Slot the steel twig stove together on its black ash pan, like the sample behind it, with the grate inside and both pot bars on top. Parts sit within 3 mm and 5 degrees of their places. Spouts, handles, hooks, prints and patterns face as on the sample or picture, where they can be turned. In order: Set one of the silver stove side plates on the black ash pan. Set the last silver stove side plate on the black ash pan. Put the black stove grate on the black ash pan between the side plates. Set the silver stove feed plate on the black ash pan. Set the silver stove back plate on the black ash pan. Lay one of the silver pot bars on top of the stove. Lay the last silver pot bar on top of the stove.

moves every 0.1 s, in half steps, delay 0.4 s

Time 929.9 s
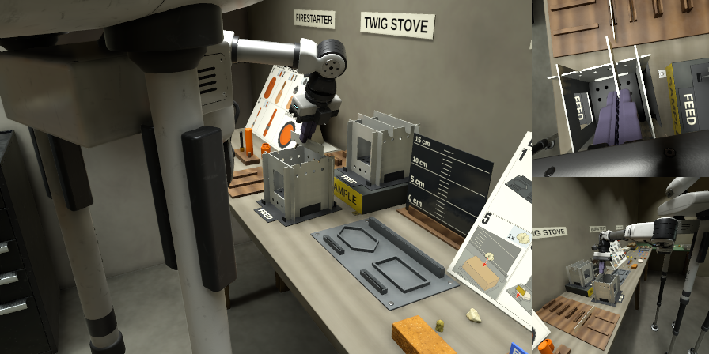C524 R523588505479589540589500545001e444528477

R501518502
R501524502
R500526500
R500520500
R500514500
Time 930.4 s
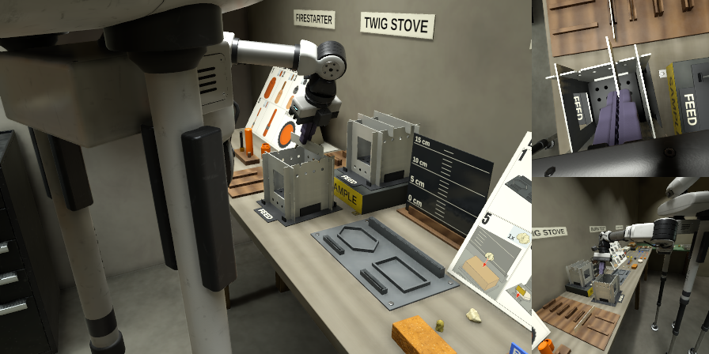C524 R523590505480589540589500546001e444528477

R500510500
hold
hold
R500502500499500498521
hold
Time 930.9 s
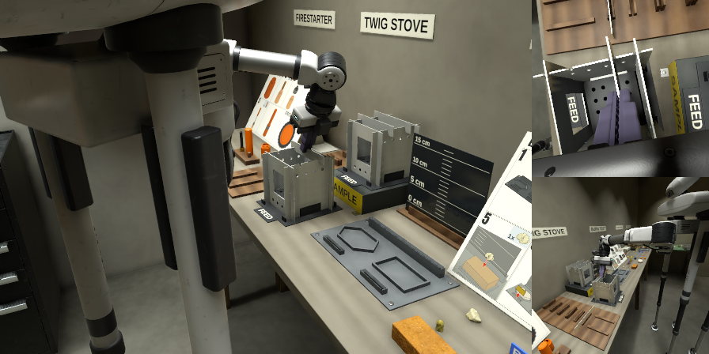C524 R523595506479589540589500546001e445531479

R500502500500500500500
hold
hold
hold
hold
hold
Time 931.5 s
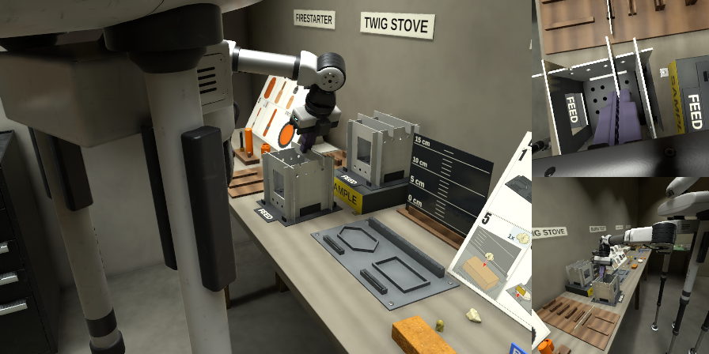C524 R523596506480589540589500546002e445531479

R500496500
R498492504
R494484513
R488478523e485498495
R479474538e480500493
R472474551500502500500
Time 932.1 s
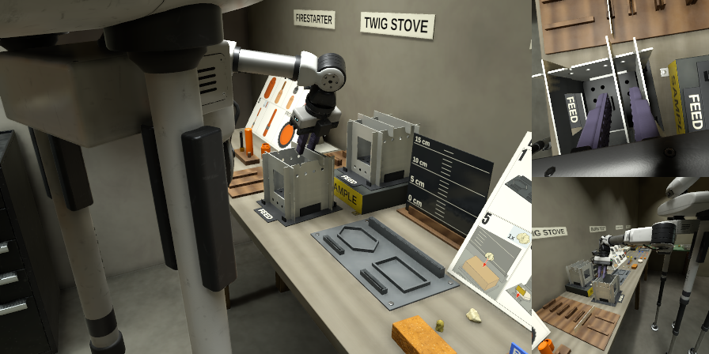C524 R523596505480590540589500546022e445531479

R469478562500504500500
R468488568499504498500
R465508570499504498500
R465528570500504500500
R465552570500506500500
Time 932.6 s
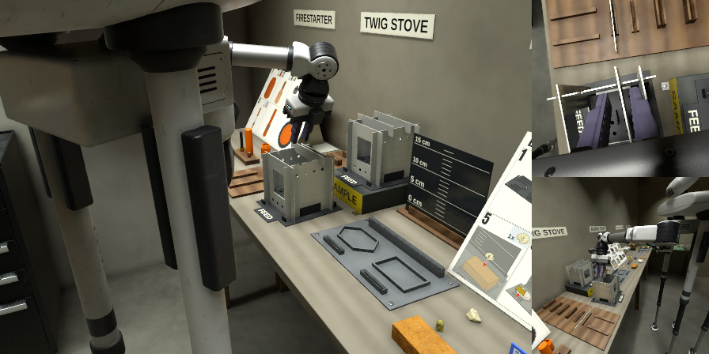C524 R519590513480590540589500545022e441530477

R466568569499506498500
R466582564499504498500
R468586561500504500500
R473580553500504500500
R478568545
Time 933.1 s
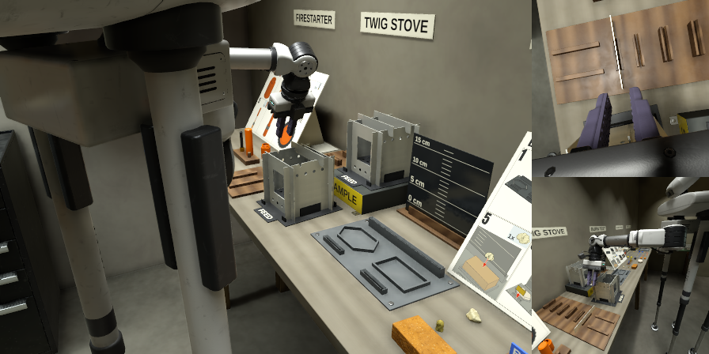C524 R510594532482590540591500541022e435535476

R484550532
R491530519
R497512506
R499504503
hold
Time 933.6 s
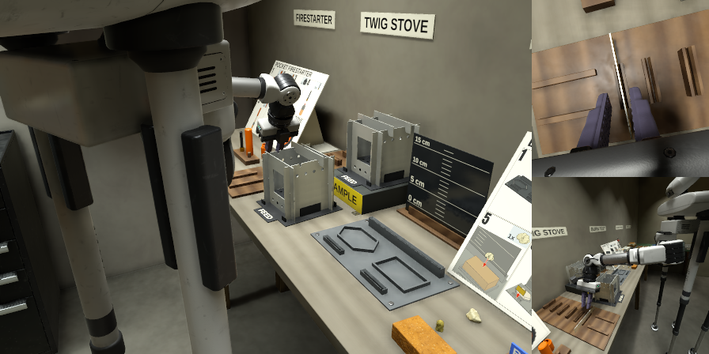C524 R502615547484591539592500539022e434547479

hold
R500504500
R499508503
R499518505
R499524505
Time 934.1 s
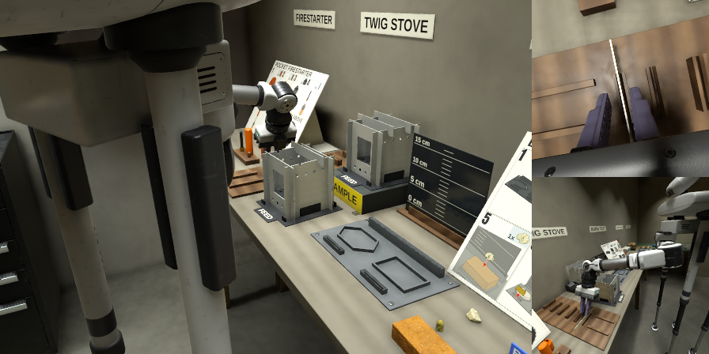C524 R501619550484591539592500539022e434550479

R498526504
R498522504
R498516504
R499508503
R501504502500502500500
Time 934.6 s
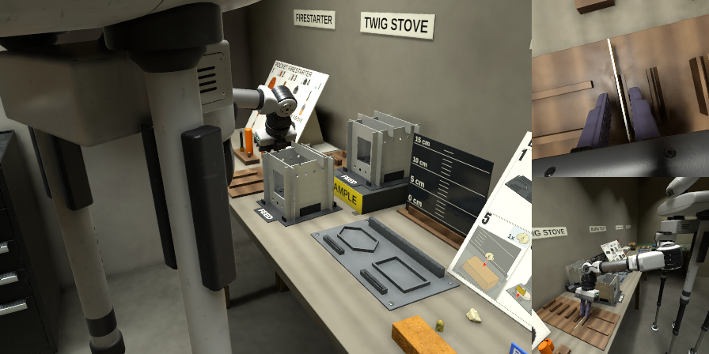C524 R500622551484591539592500538022e435552479

R500502500
R498500501500500500478
hold
hold
hold
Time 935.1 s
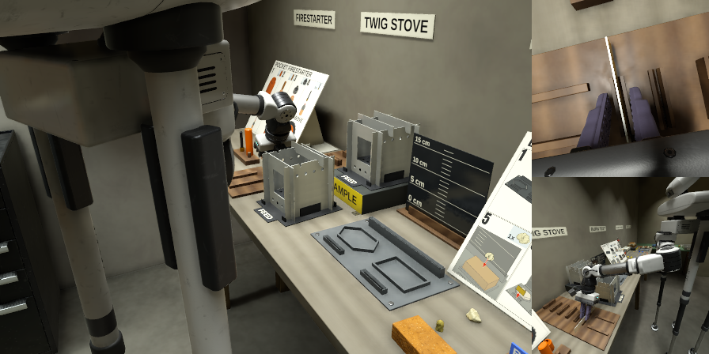C524 R500626552484591539592500538022e435554480

hold
hold
hold
hold
hold
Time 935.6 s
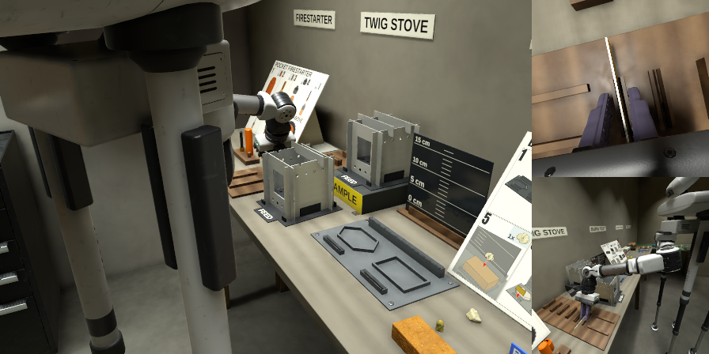C524 R500626552484591539592500538012e435554480

hold
R502492499
R502480499
R500462500
R500444500
R501426495
R504414486
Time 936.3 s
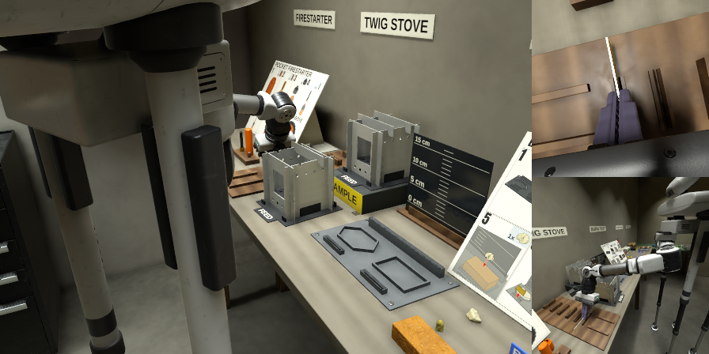C524 R500626552484591539592500538001e435554480

R505408474
R509408460
R511412444
R514418434
R515432428498498501500
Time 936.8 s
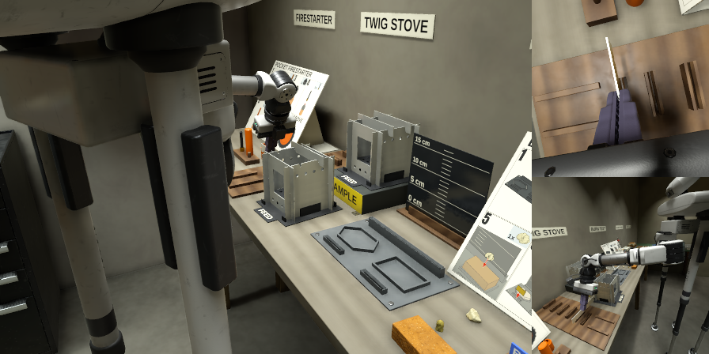C524 R500610550484591539592500538001e434545478

R517448427
R517468427500496500500
R516486425500494500500
R516500425498494501500
R517508427497494499500
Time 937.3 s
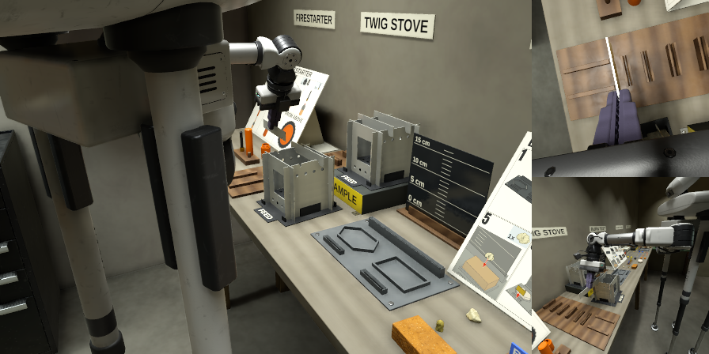C524 R504587535484591539592500538001e431532473

R517514427499494498500
R514520429500494500500
R512520437
R512518449498498501500
R507514465
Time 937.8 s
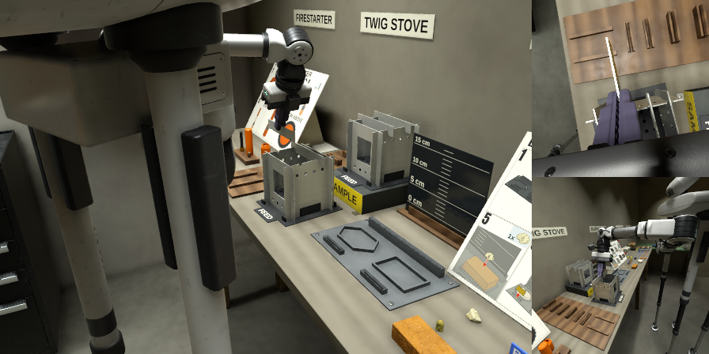C524 R508584516482591538591500542001e430527471

R504510479500498500500
hold
hold
hold
R500504500
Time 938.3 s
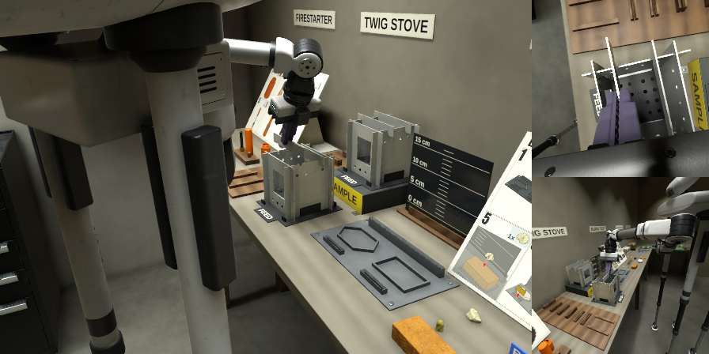C524 R511588501481591538589500545001e432526471

R500510500498500501500
R500518500
R500522500
R502524499
R500522500
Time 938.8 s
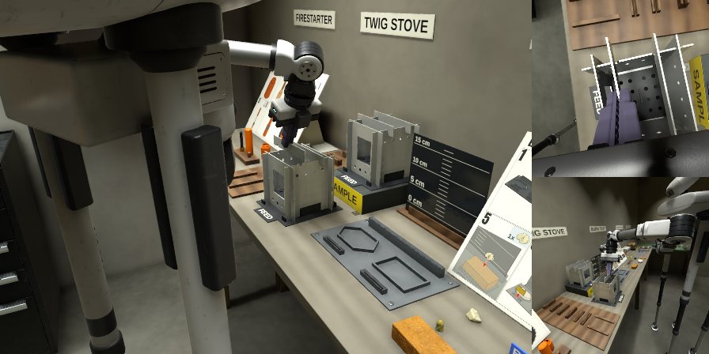C524 R511590500481591538589500545001e432526471

R500514500
R500508500
R500504500
hold
hold
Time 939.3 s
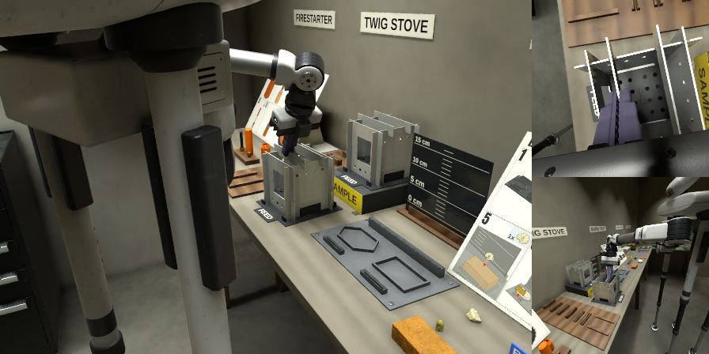C524 R511595500480591537589501546001e433528473

R500502500499500498521
hold
hold
hold
hold
hold
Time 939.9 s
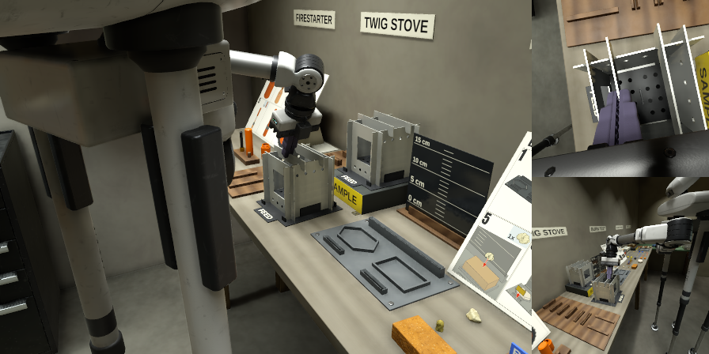C524 R511596500481591538589500546001e433529473

hold
hold
R500490500
R500480500
R501462497
R499446494500500500540e496482489
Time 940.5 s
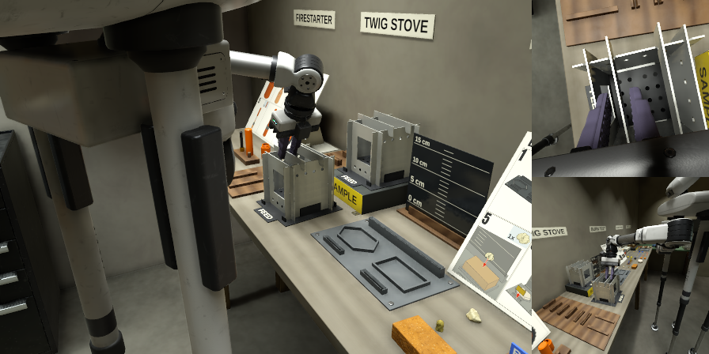C524 R511596500481591537589500546022e432529473

R496426486500500500540e493474483
R494416478500500500540
R494422474500500500540
R494436474500500500540
R495456480500500500540e495490491
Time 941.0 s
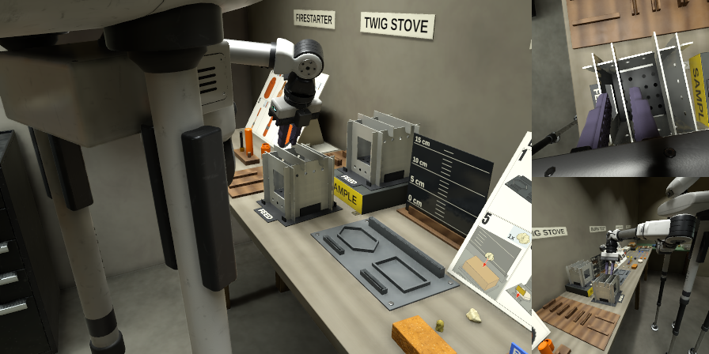C524 R511587499481591537589500545022e432526471

R496474486500500500540e498506501
R499488494498500501540e500508504
R499496498498500501528e501502502
Re501502502
hold
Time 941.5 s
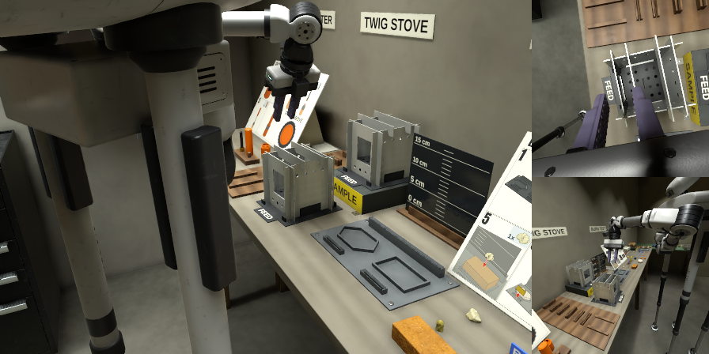C524 R509569492482591537589499545034e429519466

hold
hold
hold
hold
hold
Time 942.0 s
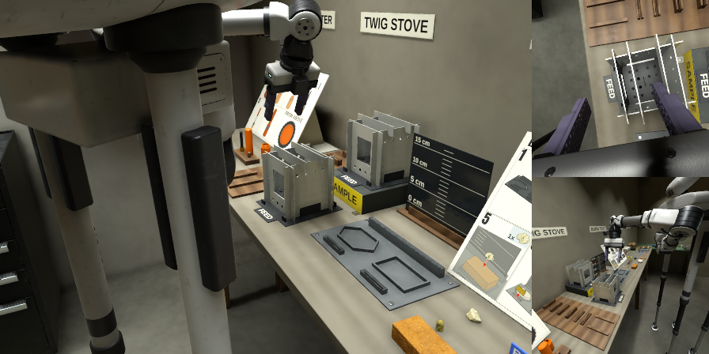C524 R509569492482591537589500545070e429520467

hold
hold
hold
hold
hold
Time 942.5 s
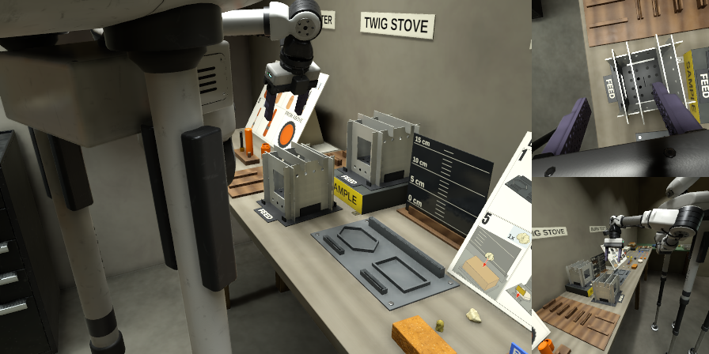C524 R509569492481591537589500545070e429520467

hold
hold
hold
hold
hold
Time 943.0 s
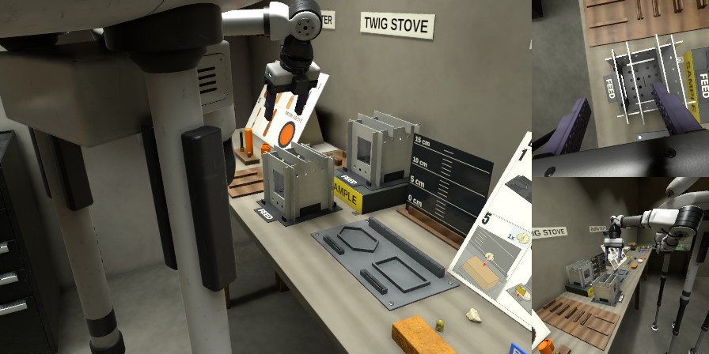C524 R509569492481591537589500545070e429520467

done
